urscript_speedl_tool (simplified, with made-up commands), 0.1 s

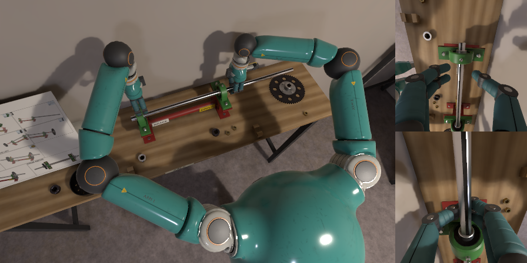R 156 753 547, -2 100 0, 34 0 -94, 0, tips 0 1 141, 12 3 144, -12 3 145. L -196 660 409, 0 100 0, -35 0 94, 40, tips 0 29 145, 12 -28 147, -12 -28 147. Base. Camera 841, 1 91 42, 100 -1 0

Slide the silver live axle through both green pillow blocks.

right: speedl(in_tool([0.000, 0.000, 0.000, 0.00, 0.00, 0.00]), a=5)
right: rq_move(255)
right: set_thumb([0.000, -0.011, 0.000])
right: set_index([0.000, 0.021, 0.001])
right: set_middle([0.000, 0.021, 0.001])
left: speedl(in_tool([0.000, 0.000, 0.000, 0.00, 0.00, 0.00]), a=5)
left: rq_move(174)
left: set_thumb([0.000, 0.000, 0.000])
left: set_index([0.000, 0.000, 0.000])
left: set_middle([0.000, 0.000, 0.000])
set_base([0.000, 0.000, 0.00])
